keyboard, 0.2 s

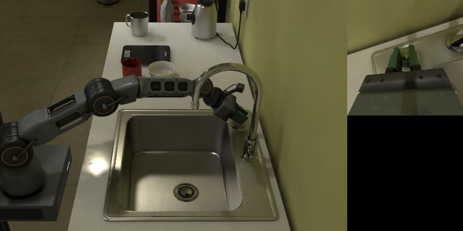R 256 913 1208, 82 57 -10, -13 1 -99, 19. Camera 1884, 1 60 80, 100 -1 0

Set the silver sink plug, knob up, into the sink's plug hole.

> a38 r9 s18 e7 x19
